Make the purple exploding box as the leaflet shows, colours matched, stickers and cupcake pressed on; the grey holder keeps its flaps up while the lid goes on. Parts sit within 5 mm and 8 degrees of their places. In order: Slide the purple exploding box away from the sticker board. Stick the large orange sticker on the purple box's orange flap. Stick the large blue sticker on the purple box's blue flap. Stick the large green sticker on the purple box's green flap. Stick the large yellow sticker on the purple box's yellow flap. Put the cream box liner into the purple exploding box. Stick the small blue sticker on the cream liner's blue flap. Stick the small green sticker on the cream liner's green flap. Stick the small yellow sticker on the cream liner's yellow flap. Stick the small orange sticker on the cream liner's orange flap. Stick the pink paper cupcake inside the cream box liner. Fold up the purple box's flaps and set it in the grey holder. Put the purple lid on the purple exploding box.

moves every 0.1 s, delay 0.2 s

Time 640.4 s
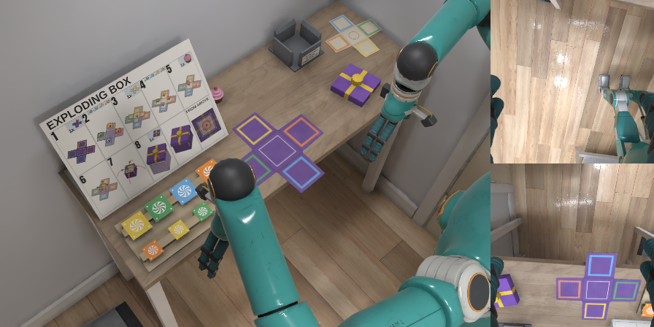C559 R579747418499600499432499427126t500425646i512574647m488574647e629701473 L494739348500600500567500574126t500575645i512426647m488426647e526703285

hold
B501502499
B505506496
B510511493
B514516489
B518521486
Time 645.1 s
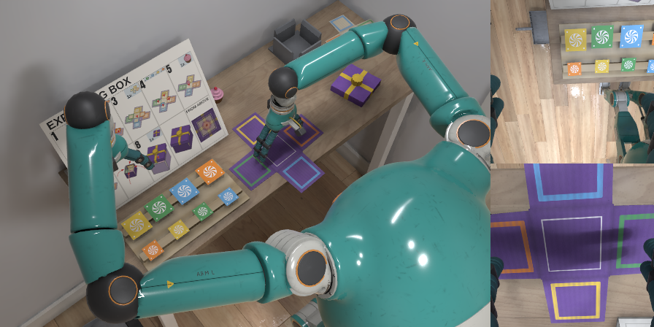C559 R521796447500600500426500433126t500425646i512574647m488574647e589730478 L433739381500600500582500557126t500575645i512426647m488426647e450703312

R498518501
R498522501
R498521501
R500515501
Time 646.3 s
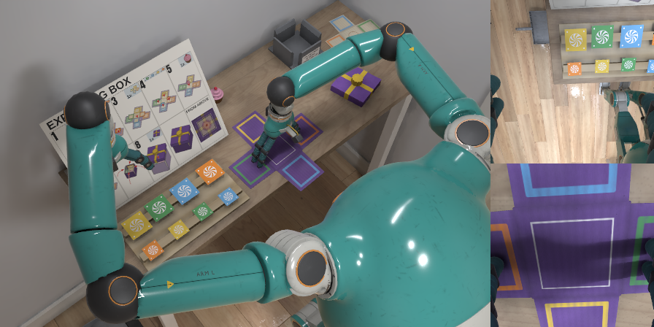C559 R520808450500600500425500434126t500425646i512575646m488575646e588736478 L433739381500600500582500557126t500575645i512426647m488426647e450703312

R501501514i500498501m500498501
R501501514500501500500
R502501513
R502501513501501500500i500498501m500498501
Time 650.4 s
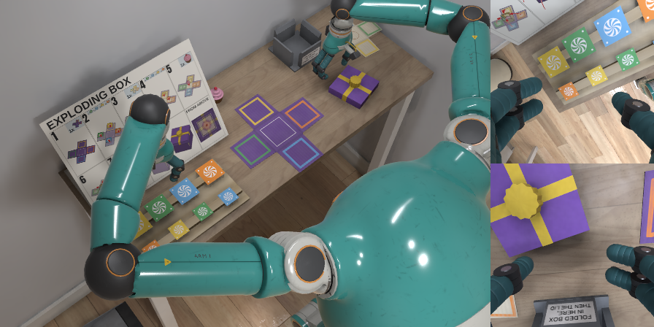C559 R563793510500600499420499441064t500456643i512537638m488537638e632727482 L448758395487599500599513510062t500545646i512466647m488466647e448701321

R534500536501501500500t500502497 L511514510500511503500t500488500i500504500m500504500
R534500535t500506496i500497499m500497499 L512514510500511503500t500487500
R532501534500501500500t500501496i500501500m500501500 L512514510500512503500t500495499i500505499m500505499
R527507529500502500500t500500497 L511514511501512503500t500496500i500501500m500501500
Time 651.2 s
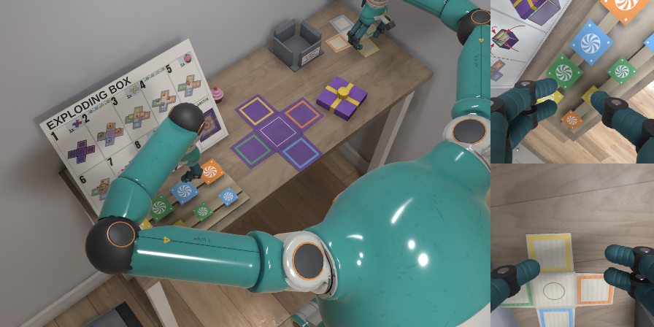C559 R590796539499600499417499444056t500463637i512536637m488536637e637730481 L458771404479598506594522476031t500525646i512478647m488478647e447700331

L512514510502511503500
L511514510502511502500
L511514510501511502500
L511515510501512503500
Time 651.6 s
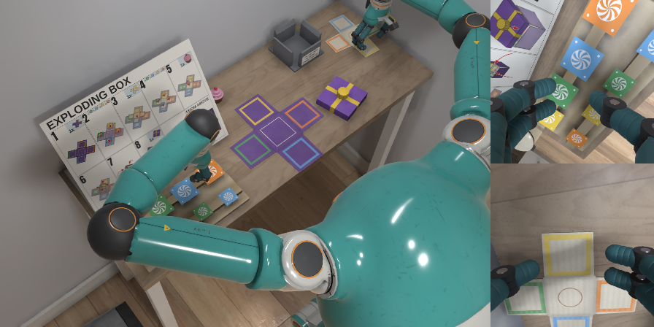C559 R594800543499600500417499444057t500463636i512536637m488536637e635733481 L463777409476596512588527460030t500524646i512477647m488477647e447700337

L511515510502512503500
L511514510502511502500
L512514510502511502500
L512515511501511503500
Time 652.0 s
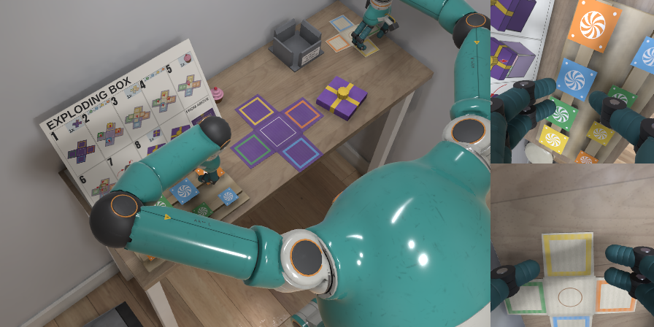C559 R594800543499600500417499444057t500463636i512536637m488536637e636733481 L468784414475595518578531446030t500524646i512477647m488477647e447702343

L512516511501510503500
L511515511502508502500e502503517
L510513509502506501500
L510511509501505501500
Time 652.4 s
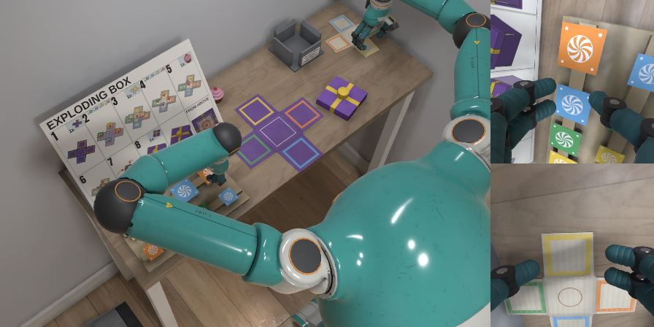C559 R594800543500600500417500444057t500463636i512536637m488536637e636733481 L474790418474594524567535435030t500524646i512477647m488477647e447704350

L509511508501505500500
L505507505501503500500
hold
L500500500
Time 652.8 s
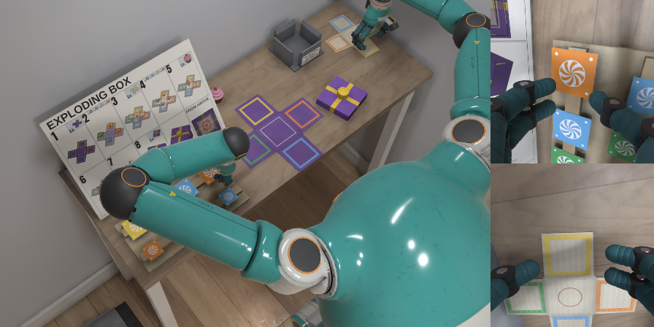C559 R594800543499600500417499444057t500463636i512536637m488536637e636733481 L478796422476593528561537430030t500524646i512477647m488477647e448706357

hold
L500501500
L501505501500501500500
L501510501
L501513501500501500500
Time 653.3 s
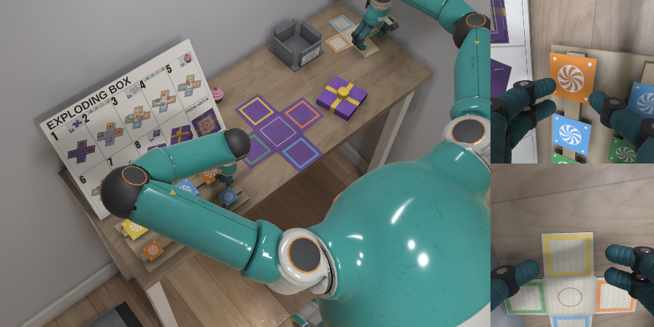C559 R594800543499600500417499444057t500463636i512536637m488536637e636733481 L478796423476593529560538430030t500524646i512477647m488477647e448707358

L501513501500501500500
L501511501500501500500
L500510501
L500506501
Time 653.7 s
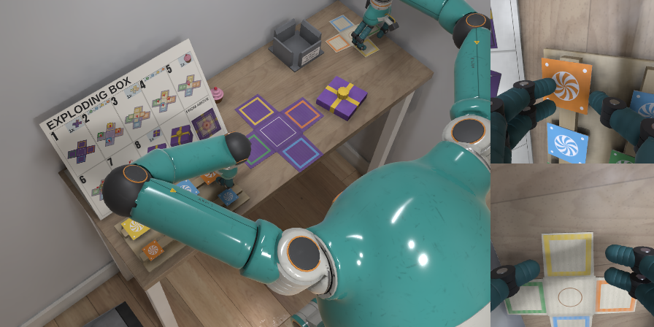C559 R594800543499600500417499444057t500463636i512536637m488536637e636733481 L479801423476593529559538428030t500524646i512477647m488477647e447710360

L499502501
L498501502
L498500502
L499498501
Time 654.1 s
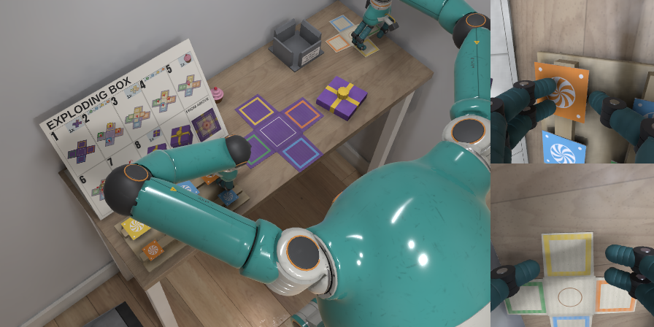C559 R594800543499600500417499444057t500463636i512536637m488536637e636733481 L479804424476593529558537428030t500524646i512477647m488477647e447711361

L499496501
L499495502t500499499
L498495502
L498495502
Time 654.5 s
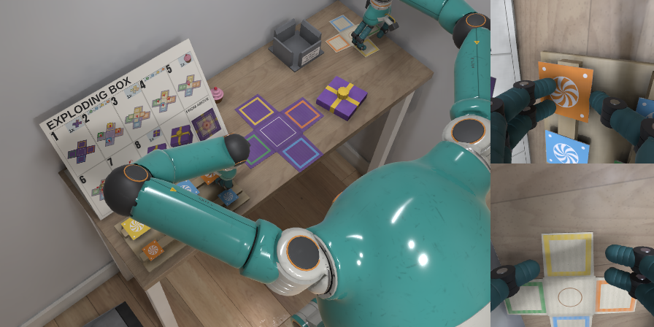C559 R594800543499600500417499444057t500463636i512536637m488536637e636733481 L478803424476593529559537428031t500525646i512477647m488477647e447711361

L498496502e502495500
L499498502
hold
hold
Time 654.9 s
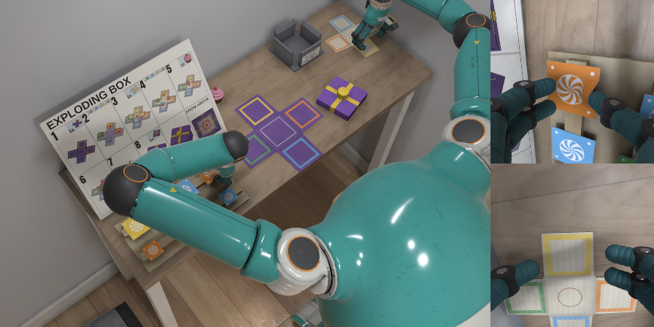C559 R594800543499600500417499444057t500463636i512536637m488536637e636733481 L477801425476593529558538428030t500524645i512477647m488477647e448709360

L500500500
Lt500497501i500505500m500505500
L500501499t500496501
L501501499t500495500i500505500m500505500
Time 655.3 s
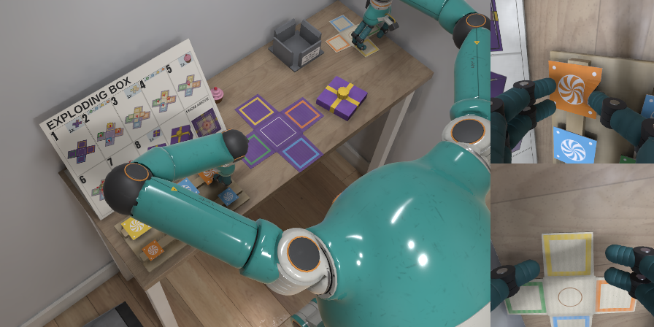C559 R594800543499600500417499444057t500463636i512536637m488536637e636733481 L477801425476593529559538428030t500524645i512477647m488477647e448709361

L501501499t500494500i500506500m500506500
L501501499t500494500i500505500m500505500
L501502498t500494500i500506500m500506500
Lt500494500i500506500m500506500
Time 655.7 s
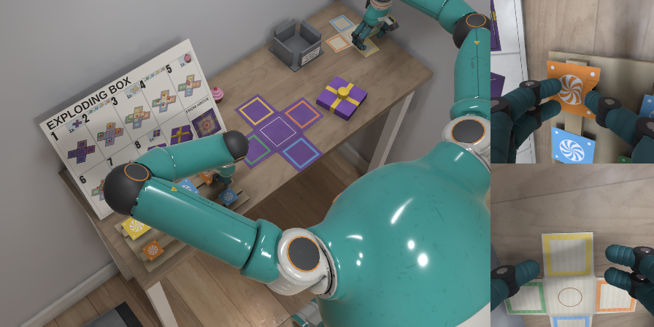C559 R594800543499600500417499444057t500463636i512536637m488536637e636733481 L478802425476593529559538428019t500519646i512483647m488483647e448709361

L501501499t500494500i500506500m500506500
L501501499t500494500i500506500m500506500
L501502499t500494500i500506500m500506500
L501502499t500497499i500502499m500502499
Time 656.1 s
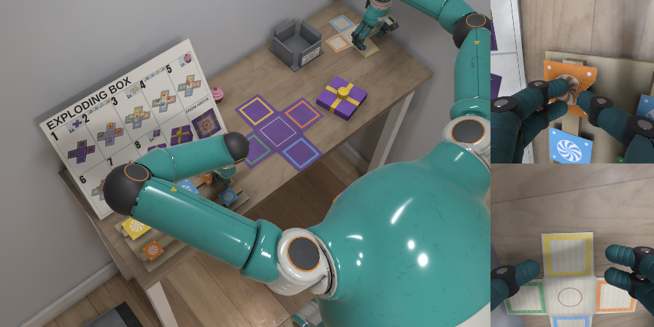C559 R594800543499600500417499444057t500463636i512536637m488536637e636733481 L478802424476593529559537428005t500512646i512490647m488490647e448710361

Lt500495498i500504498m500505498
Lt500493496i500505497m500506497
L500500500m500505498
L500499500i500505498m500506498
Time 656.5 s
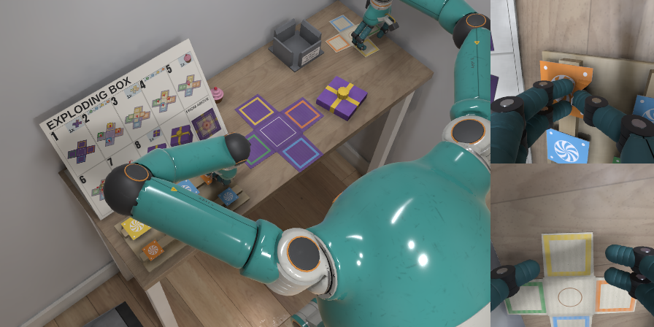C559 R594800543499600500417499444057t500463636i512536637m488536637e636733481 L479803424476593529558538428000t500508646i512493647m488493647e448710361

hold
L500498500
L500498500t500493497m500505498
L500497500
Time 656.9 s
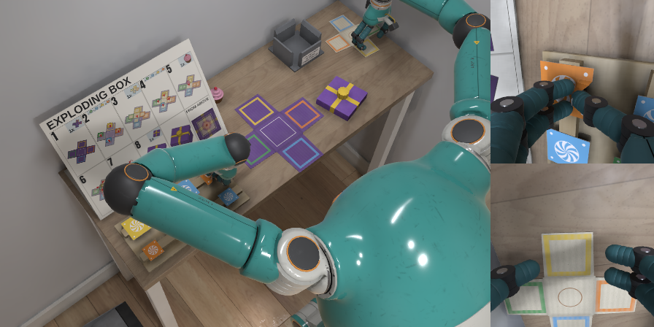C559 R594800543499600500417499444057t500463636i512536637m488536637e636733481 L479803424476593529558537428000t500508645i512494646m488493647e448710361

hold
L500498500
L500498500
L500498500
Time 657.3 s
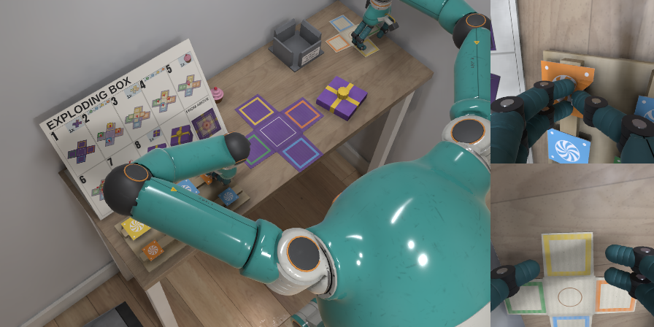C559 R594800543499600500417499444057t500463636i512536637m488536637e636733481 L478802424476593529559537428000t500508645i512494646m488494647e448709361

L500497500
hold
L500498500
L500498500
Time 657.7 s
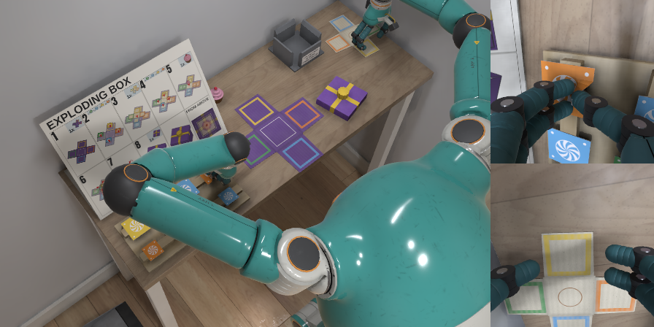C559 R594800543499600500417499444057t500463636i512536637m488536637e636733481 L478801424476593529559537428000t500508645i512494646m488494647e448709360

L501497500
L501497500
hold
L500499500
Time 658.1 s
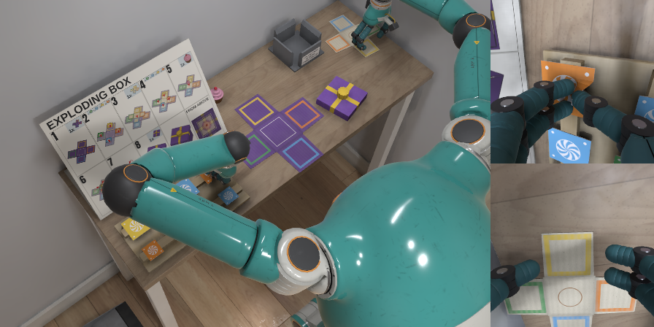C559 R594800543499600500417499444057t500463636i512536637m488536637e636733481 L478801424476593529559537428000t500508645i512494646m488494647e448709360

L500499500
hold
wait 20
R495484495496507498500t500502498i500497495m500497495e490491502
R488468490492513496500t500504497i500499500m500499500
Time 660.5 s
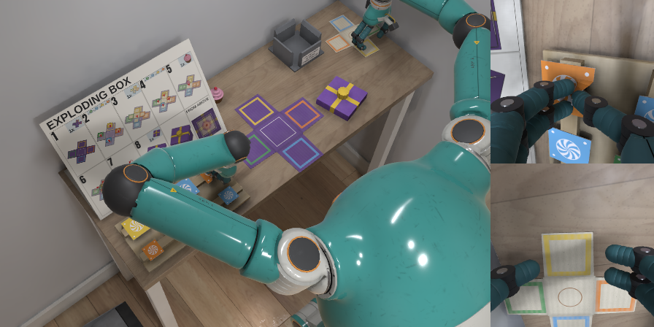C559 R594800543499600500417499444057t500463636i512536637m488536637e636733481 L478800424476593529559537428000t500508645i512494646m488494647e448709360

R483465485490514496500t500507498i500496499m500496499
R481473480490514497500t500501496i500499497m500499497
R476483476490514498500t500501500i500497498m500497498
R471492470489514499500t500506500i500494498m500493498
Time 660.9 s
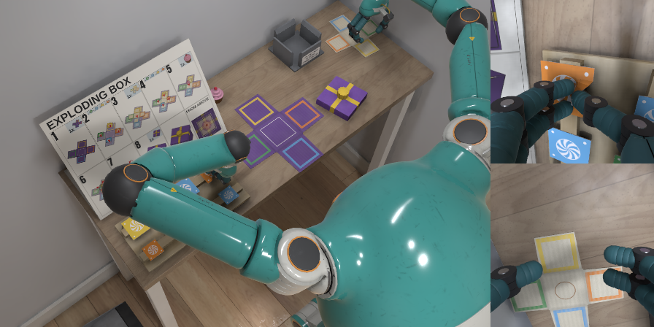C559 R589790538503599490410498457051t500466634i512535636m488535636e629729482 L478800424476593529559538428000t500508645i512494646m488494647e448708360

R468498467489514500500t500499499i500501499m500501499 Li500503499m500506497
R468500467489514500500t500500499i500499499m500499499e491500501
R468501466489514500500t500495499i500503499m500504499
R467500465489514500500t500497499
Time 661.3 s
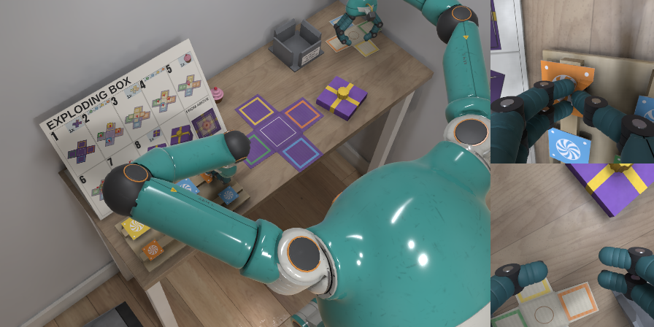C559 R577785525500596474403495478042t500470632i512530633m488529633e624728483 L478800424476593529559537428000t500508645i512494646m488494647e448708360

R468501466489514500500
R468501466489514501500
R468501466489514501500
R468501466489514501500e498504500
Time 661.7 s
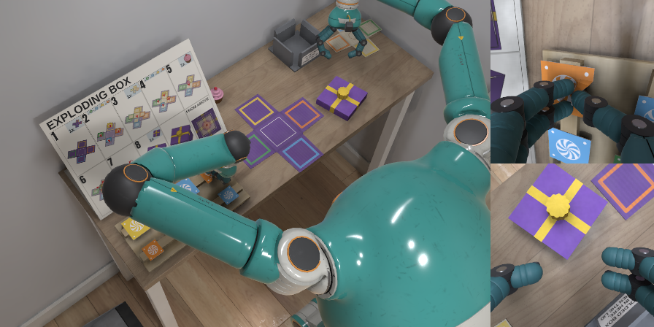C559 R563785509494591459400493500050t500466631i512533632m488533632e621730483 L478800424476593529558537428000t500508645i512494646m488494647e448708360

R467500465489514502500
R468500465490514503500
R468501465490514504500
R468501465491514506500
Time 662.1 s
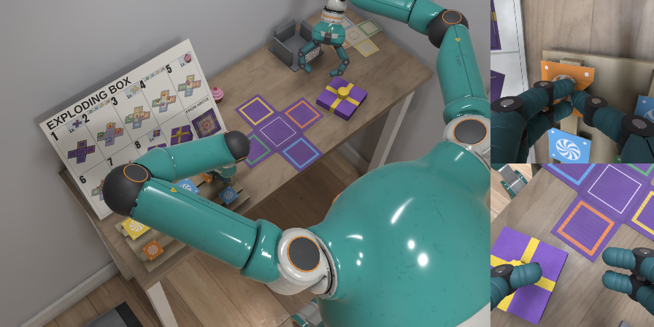C559 R548785494482583447403494523050t500466631i512533632m488533632e620732483 L478800424476593529559537428000t500508645i512494646m488494647e448708360

R468501465491514507500e509507499
R469501465492515507500e507506500
R469501465492515508500e509508499 L500500500
R469501465492514508500e506510499 L500500500
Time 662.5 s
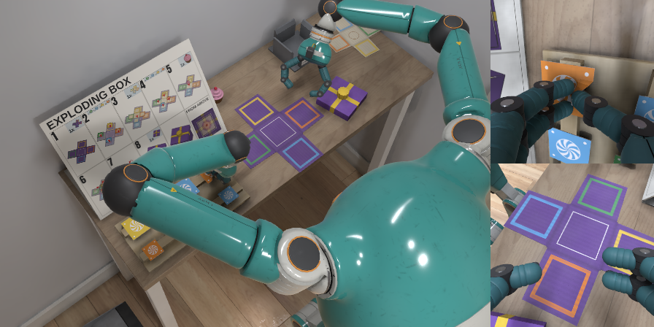C559 R533785477465572441410492544050t500466631i512533632m488533632e623736483 L478800424476593529558537428000t500508645i512494646m488494647e448708360

R468501465492514508500e502511499 L500500500
R468502465492514508500e498510500 L500501500
R468501465492514508500 L500501500
R468502465492514508500
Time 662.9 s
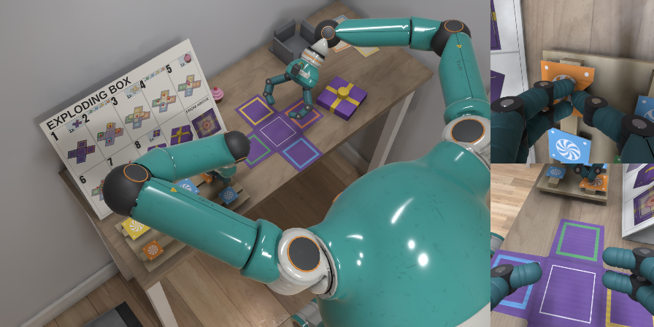C559 R519785462445560442423490563050t500466631i512533632m488533632e624740483 L478800424476593529558537428000t500508645i512493646m488494647e448708360

R470505466493514508500 L500500500
R473511469493514507500
R479517476495511506500 L500501500
R485523482497509506500 L500501500
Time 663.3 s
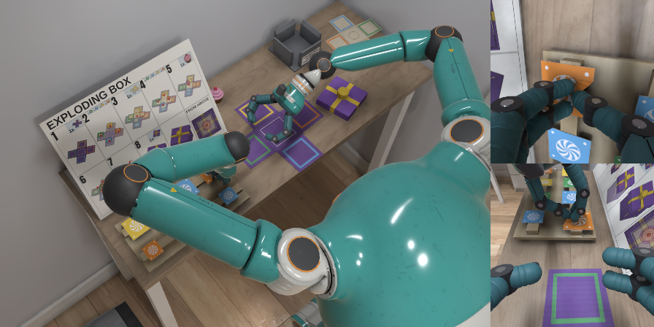C559 R505786446427546449439491579050t500466631i512533632m488533632e620745483 L478801424476593529558538428000t500508645i512493646m488494647e448709360

R489526487498508505500
R491525489498506504500 L500501499
R495515494499503503500
hold
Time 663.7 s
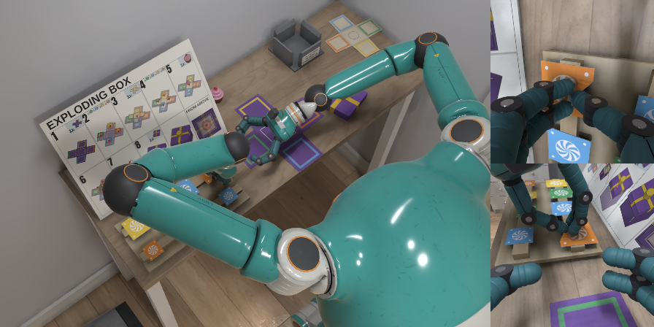C559 R497795438417537458452492588050t500466631i512533632m488533632e614749482 L478802424476593529558537428000t500508645i512493646m488494647e448709360

hold
R500500500
R499501500
R492502498
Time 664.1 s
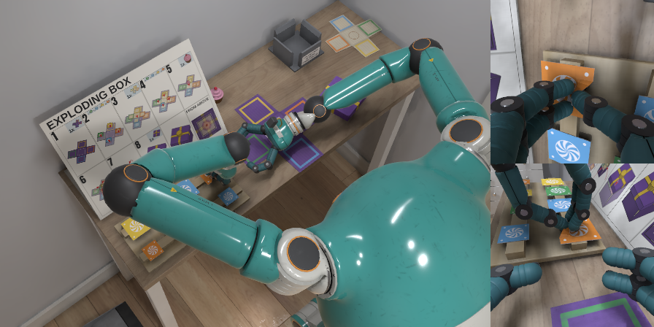C559 R496799436415534460455492589050t500466631i512533632m488533632e612753481 L478802424476593529558537428000t500508645i512493646m488494647e448710360

R485503495
R482504494 L500499500
R483504495
R484505495
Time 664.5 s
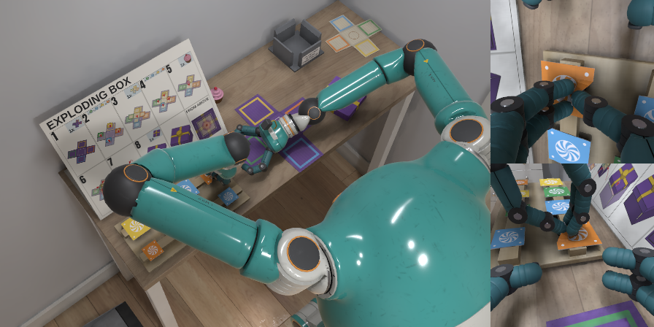C559 R491800435415534460455492589050t500466631i512533632m488533632e608753481 L478802424476593529559537428000t500508645i512493646m488494647e448710360

R487506496
R492507498
R497507499
R500507500
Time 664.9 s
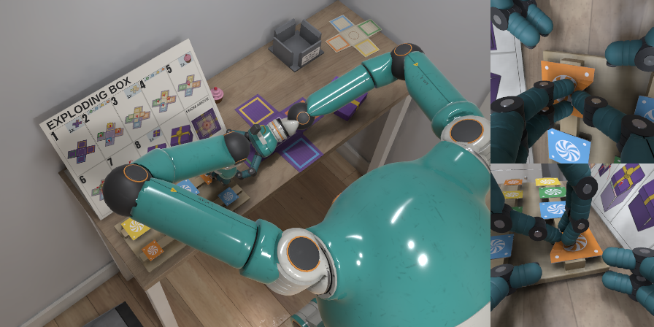C559 R485802433415534460455492589050t500466631i512533632m488533632e601755479 L478802424476593529558537428000t500508645i512493646m488494647e448710360

R500506500
R500505500
R500504500
R500504500
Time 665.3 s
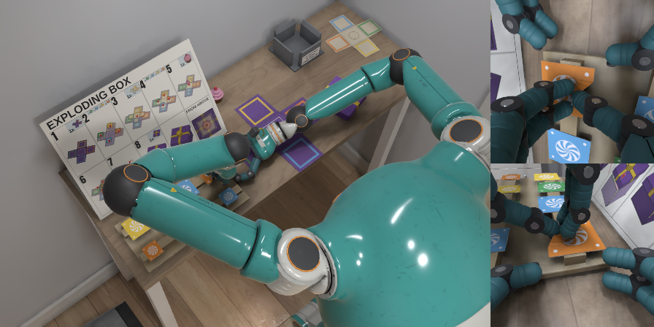C559 R484805433415534460455492589050t500466631i512533632m488533632e601759478 L478802424476593529558537428000t500508645i512493646m488494647e448709360

R501504500
R501503500
L500497500
hold
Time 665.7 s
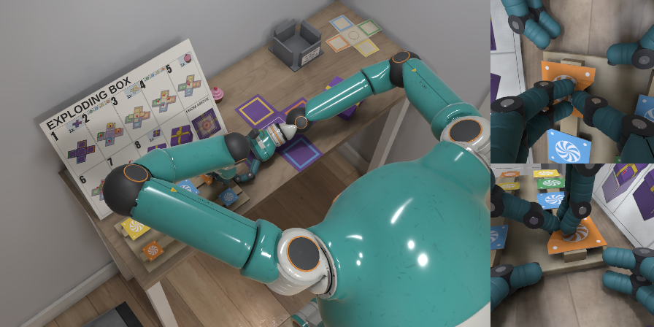C559 R484807433415534460455492589050t500466630i512533632m488533632e601761478 L478802424476593529559537428000t500508645i512494646m488494647e448710360

Rt500501501 L500496500
L501496500
L501496500
L501496500
